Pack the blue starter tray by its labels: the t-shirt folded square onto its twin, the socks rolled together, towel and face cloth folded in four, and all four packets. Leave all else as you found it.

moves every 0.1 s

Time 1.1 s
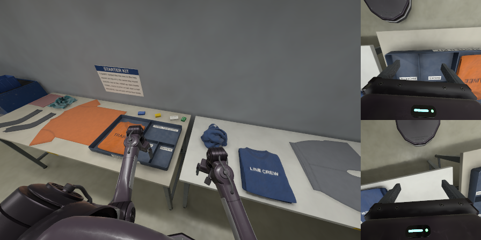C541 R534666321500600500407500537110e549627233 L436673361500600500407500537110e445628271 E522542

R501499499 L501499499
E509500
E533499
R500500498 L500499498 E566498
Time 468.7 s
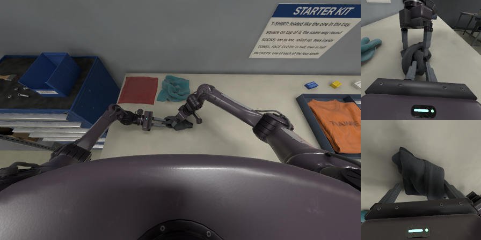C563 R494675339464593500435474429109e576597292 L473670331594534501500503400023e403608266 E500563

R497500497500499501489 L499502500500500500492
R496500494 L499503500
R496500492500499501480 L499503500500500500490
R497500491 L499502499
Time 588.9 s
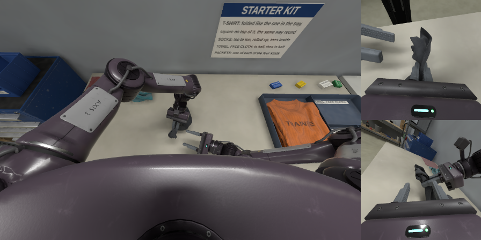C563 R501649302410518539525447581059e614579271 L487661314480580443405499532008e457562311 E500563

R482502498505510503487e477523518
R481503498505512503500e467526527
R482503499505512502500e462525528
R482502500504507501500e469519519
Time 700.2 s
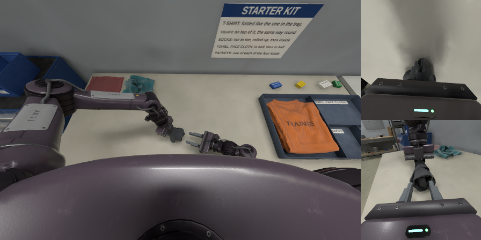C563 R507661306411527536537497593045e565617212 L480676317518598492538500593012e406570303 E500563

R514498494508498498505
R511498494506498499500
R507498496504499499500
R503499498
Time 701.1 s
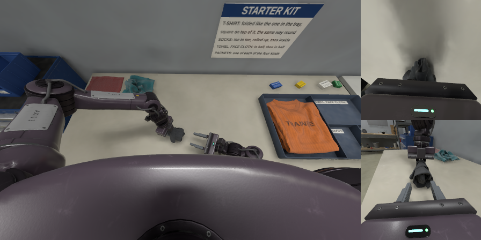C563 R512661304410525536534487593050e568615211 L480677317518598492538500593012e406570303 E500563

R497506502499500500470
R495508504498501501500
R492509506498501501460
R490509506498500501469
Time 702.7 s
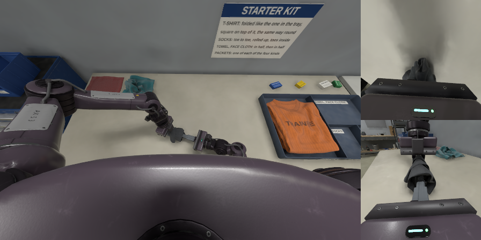C563 R499669311410524536535492593000e562620219 L480677317518598492538500593012e406570303 E500563

R485504505
R487504505
R490503503
R494501502
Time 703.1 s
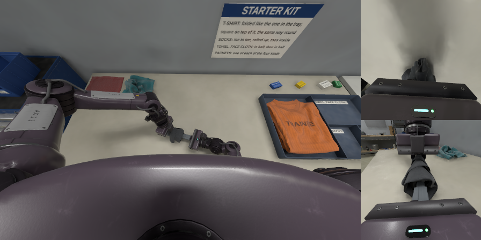C563 R494671313410524536535492593000e560621222 L480677317518598492538500593012e406570303 E500563

hold
R501499499
R504498497
R508497495
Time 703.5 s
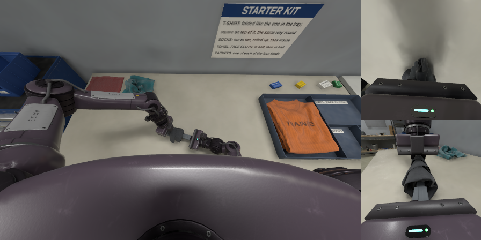C563 R495670313410525536535492593000e560621222 L480677317519598492538500593012e406570303 E500563

R511496495
R513496494
R513496493500500500510
R513495494500500500507
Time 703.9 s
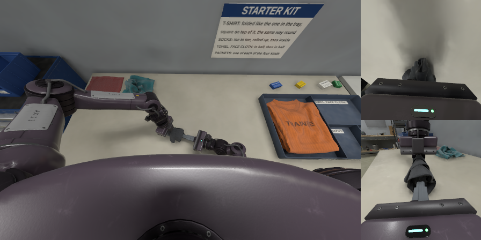C563 R500669311410525536535492593000e562620219 L480677317518598492538500593012e406570303 E500563

R512495495501500500516
R511495494
R511495494502499499529
R511495495503499498500
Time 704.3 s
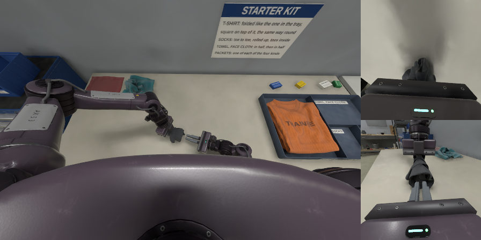C563 R505667309410525536535489593015e565618217 L480677317518598492538500593012e406570303 E500563

R510494495503499499534
R510493495503500499500
R511494495502500499517
R510494495502499499500
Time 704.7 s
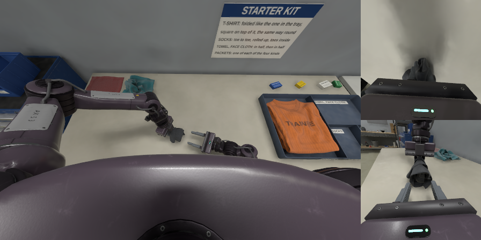C563 R510664307410525537534485593053e567617214 L480677317518598492538500593012e406570303 E500563

R509494495502499499506
R508494496502499500500
R506495497502500500500
hold
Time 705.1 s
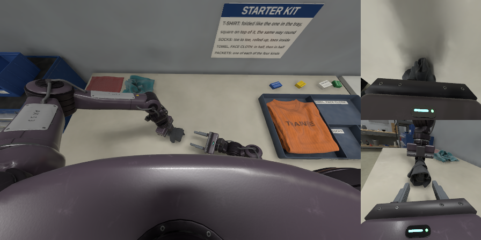C563 R513662306410525537533482593059e569616213 L480677317518598492538500593012e406570303 E500563

R500499498
hold
hold
hold
R502497498506497496500 L500496499
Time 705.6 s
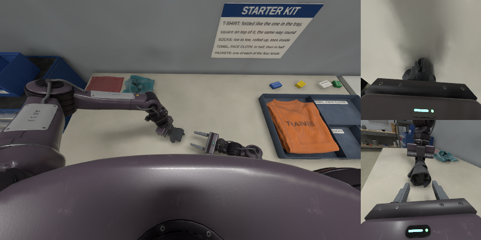C563 R513662305410525537533482593059e569616212 L480677317518598492538500593012e406570303 E500563

R505494497511494493500 L499493498
R506493496513493492500e517495501 L499492498
R506494496513494492500e522493500 L500492498
R506494497513494491500e519493499 L500491498
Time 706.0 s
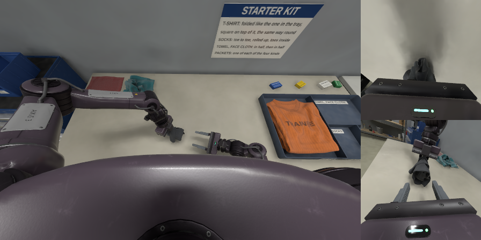C563 R515660304410529533522463590059e576614212 L480674316518598492538500593012e405569303 E500563

R506493497513494491500 L499491498
R506493498513494492500 L499491498
R506494498513493492500 L499491498
R506493499513492492500 L499491498
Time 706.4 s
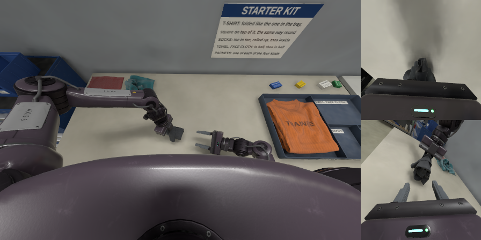C563 R518657304411534531507443582059e582611212 L479670316518598492538500593012e403567303 E500563

R505493499512492492500 L499491498
R506493499512492492500 L499491499
R506493499512491492500 L499490498
R506493500512491492500 L500490498
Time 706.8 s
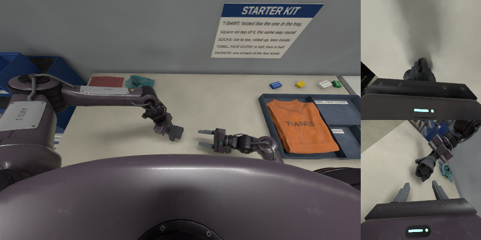C563 R521654304412539526489429570059e587609214 L479666315518598492538500593012e402565302 E500563

R506493499512492492500 L500490498
R506493499512492492500 L499490498
R506493500511491492500 L499490498
R506492500511491491500 L499490498
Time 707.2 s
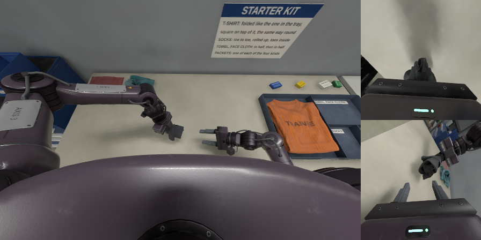C563 R523652304414545523474421556059e592607216 L479662315518598492538500593012e401563302 E500563

R506493500512491491500 L499489498
R506493500512491492500e517491508 L499489498
R506493500512491492500e522486509 L500489499
R506493501511492492500e518487509 L500489499
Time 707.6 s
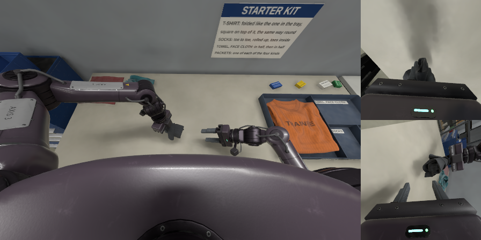C563 R526649305417552520457417536059e600603219 L479658315518598492538500593012e400561302 E500563

R506493501510492493500 L499489498
R503495500507495496500
L499498499
hold
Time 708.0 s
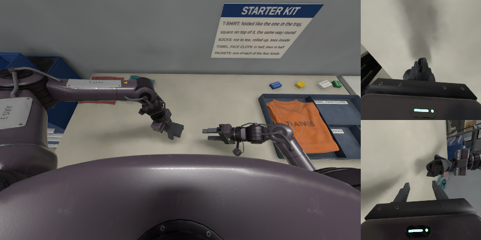C563 R528647305420556519448418522059e603600220 L479655315518598492538500593012e399560302 E500563

L500499499
hold
hold
R500499499
